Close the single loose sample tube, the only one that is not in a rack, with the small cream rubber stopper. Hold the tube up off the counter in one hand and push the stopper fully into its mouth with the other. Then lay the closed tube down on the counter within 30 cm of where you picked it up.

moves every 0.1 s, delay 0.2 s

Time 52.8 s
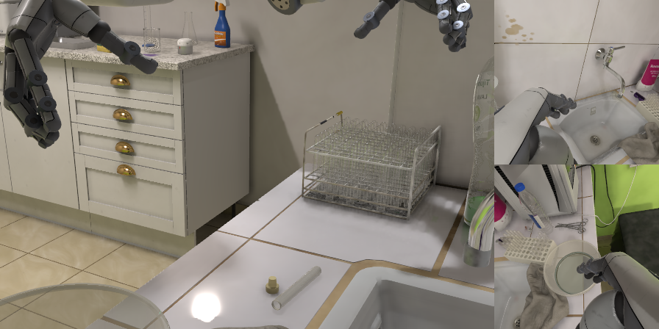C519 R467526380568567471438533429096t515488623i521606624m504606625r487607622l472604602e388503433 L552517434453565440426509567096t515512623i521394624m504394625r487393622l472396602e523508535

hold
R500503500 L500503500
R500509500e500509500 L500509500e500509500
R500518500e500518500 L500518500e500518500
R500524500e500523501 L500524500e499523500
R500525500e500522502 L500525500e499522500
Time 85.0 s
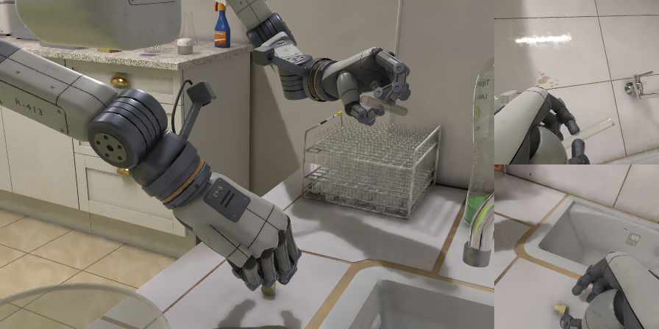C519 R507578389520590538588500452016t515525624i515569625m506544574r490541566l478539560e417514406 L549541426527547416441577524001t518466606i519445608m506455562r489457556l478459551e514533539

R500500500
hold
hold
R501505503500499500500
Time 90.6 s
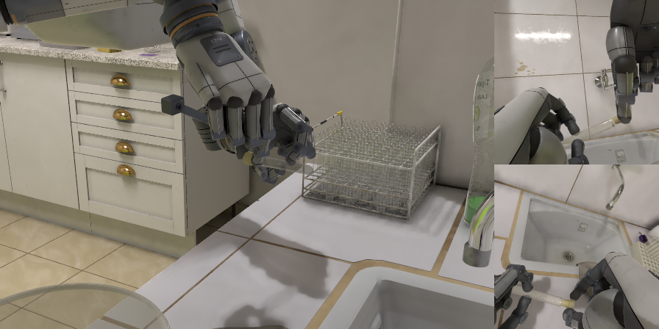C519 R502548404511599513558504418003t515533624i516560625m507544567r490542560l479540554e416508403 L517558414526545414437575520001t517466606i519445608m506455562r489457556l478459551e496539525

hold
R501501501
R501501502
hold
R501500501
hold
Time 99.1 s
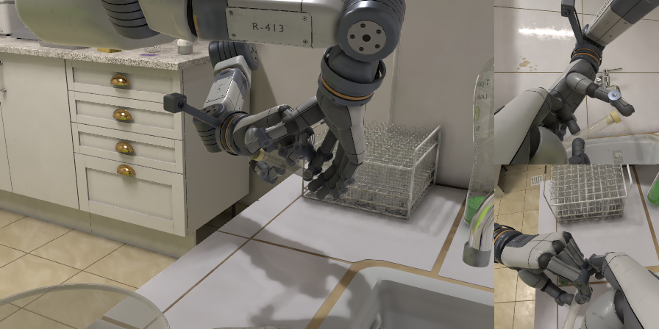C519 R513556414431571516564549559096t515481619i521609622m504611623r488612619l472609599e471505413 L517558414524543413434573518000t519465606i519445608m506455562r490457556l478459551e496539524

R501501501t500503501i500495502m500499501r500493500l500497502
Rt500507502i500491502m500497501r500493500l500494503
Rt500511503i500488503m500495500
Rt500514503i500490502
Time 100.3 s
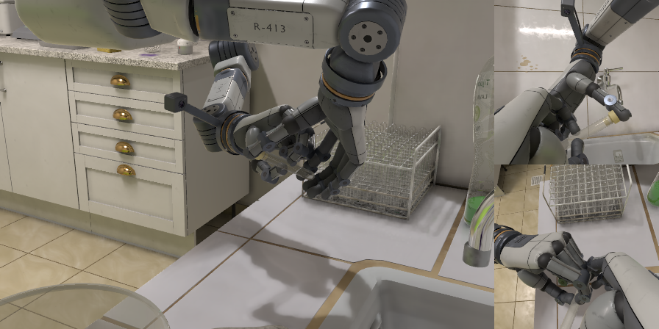C519 R513556414431571516564549559096t516488623i521598625m503601625r488595622l473595607e471505413 L517558414524543413433572518000t517465606i519445608m506455562r490457556l478459551e496539525

Rt499526503i499489501
Ri499492501m501494500
R501501502t499505501i499504500m502499501r500504500l500503499
Rm502498501
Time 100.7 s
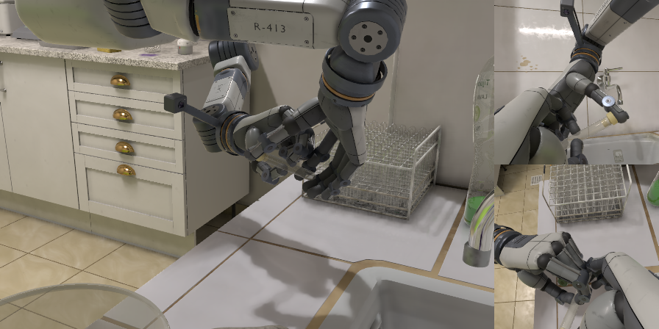C519 R513556414431571516564549558090t516492624i521594626m503599625r488595622l473595607e471505413 L517558414524543413433572518000t516464606i519445609m506455562r489457556l478459551e496539524

R501501502t498507501i499503499
Rt498509502l500501500
Rt499511502m502496500
Rt499512502m503496500
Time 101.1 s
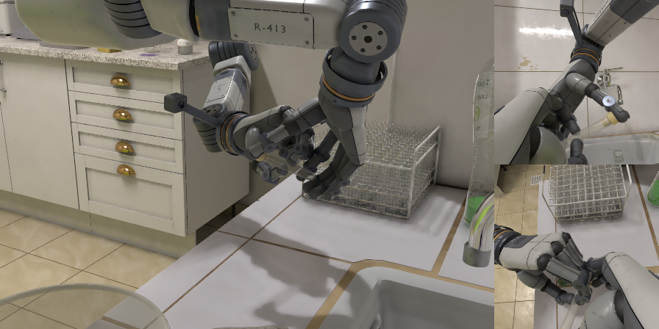C519 R513557414431571516565549558094t516489623i522598626m503600626r488598622l472598606e471505413 L517558414524543413433572518000t517464606i519445609m506455562r490457556l478459551e496539524

Rt499504502i498510498m503506500r500508500l499508496
R502501502t499493497i498524489m503518493r500517495l499517489
Rt499487492i498525486m503519491l500515490
R502501502t500488491i499515490m500515492r500511494
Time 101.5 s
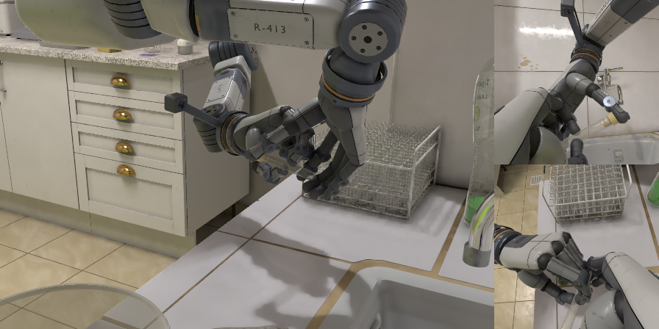C519 R513557414431571516565549559096t515489623i522601625m504601625r488601622l472599605e471505413 L517558414524543413433572518000t517464606i519445609m506455562r490457556l478459551e496539525

Rt498492493i501501499m498505497r500507496l500505496 Lt504486493i503515489
Rt498493494i501495503m498500500 Lt503490496i502511492l500499500
R500501500t499499500r500502499 Lt502493497i501509494
Rt502502503 Lt501494498i502508495
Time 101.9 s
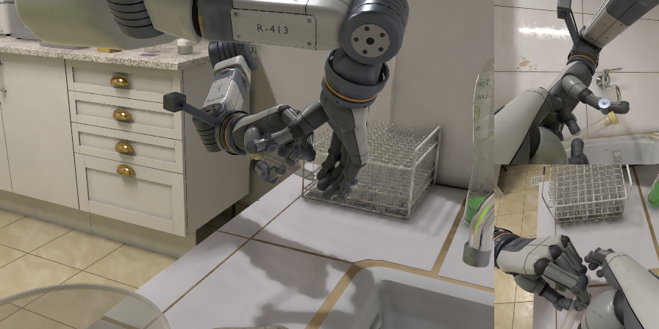C519 R514557415431571516564549559096t514474613i520624613m505621617r488618615l472614595e472505414 L517558413523543413433572518000t518465606i519445608m506455562r490457556l478459551e496539524

Ri500499501
R500500500 Lt501493497
Rt501501501
Lt501494497i501507495
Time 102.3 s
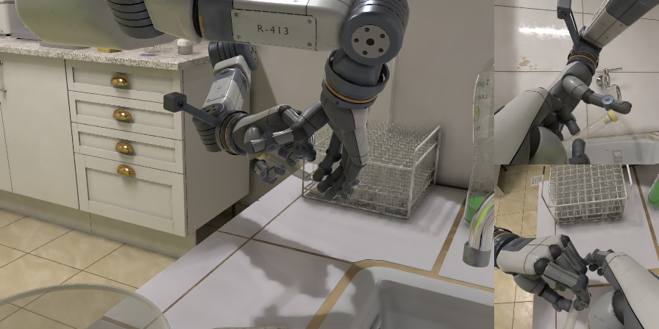C519 R514557415431571516564549559096t515474615i521619616m504619617r488620614l472616594e472505414 L517558414523543413433572518001t519466607i519445608m506455562r490457556l478458551e496539524

Lt500495498i500506496
Lt500496498i500505496
Li500504497m500500501l501501501
Lr500501501
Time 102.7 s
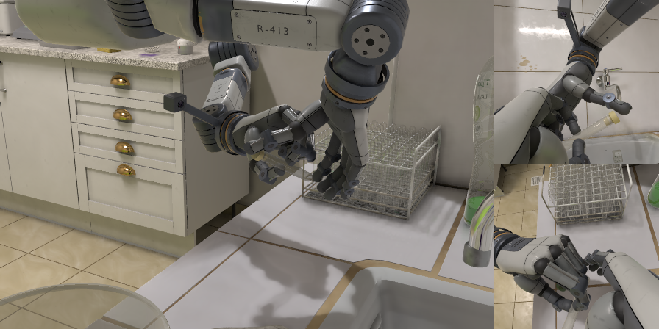C519 R514557415431571516564549559096t515475616i521619616m504619617r488620614l472616594e472505414 L517558414523543413433572518001t519466607i520445608m506455562r490457556l478458551e496539524

Lt500496498m500501502
Li500504498m500501502r500501502l501501502
Lt501495498i501505497m500501502
Lt501492497i502507496m500500501l500500501
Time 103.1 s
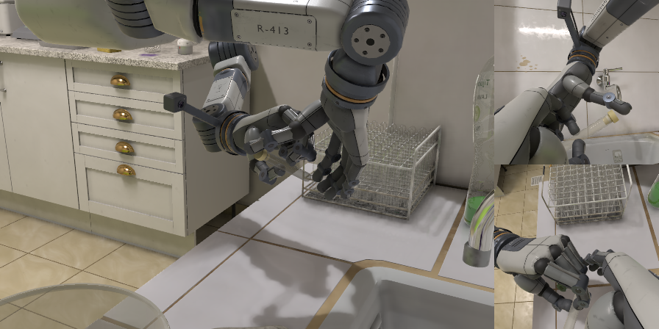C519 R514557415431571516564549559096t515475616i521619616m504619617r488620614l472616594e472505414 L517558414523543413433572518001t518466607i519445608m506455564r490458557l478459552e496539524

Lm500499499r500499499l500499499
Li501508496r500499498
Lm500499498
Ll500500499
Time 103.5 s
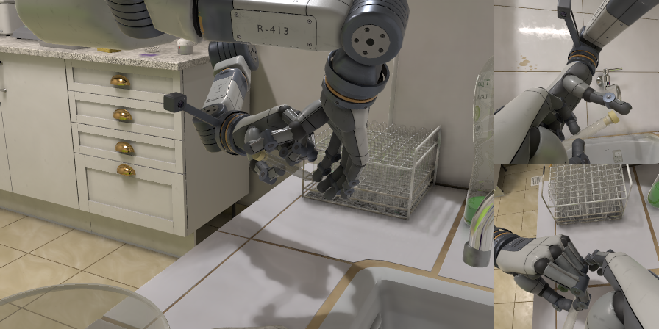C519 R514557415431571516564549559096t515475616i521619616m504619617r488620614l472616594e472505414 L517558414523543413433572518000t519465607i520445608m506456565r490458558l478459553e496539524

hold
R500500500500500501500t500503502i500494504m500495504r500494504l500495504
R499499499499499502500t500505503
R498498497498499503500m500495503
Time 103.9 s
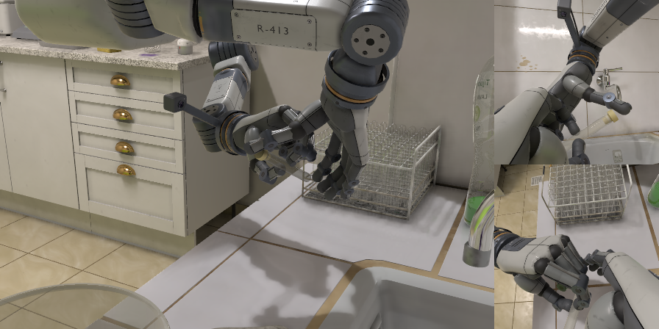C519 R514557415431571516564549559096t515475616i521619616m504619617r488620614l472616594e472505414 L517558414523543413433572518001t519465607i519445608m506455563r490457557l478459551e496539524

R497498496498499503500t500503501m500499500
R497499497499499502500t500508502i500494502m500497500
R498499499499499501500t500501500i500499500m500499501
Rt500505501i500496501m500498501
